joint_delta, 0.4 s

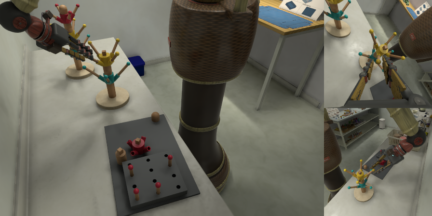R joints -24 61 9 67 -15 84 -55, 571 162 284, -48 -50 -72, -87 20 44, 30. Torso joints 538. Base. Camera 385 1003 697, -11 -75 -65, -99 15 -1

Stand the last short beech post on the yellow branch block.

R449490490479503497592505 B500500500
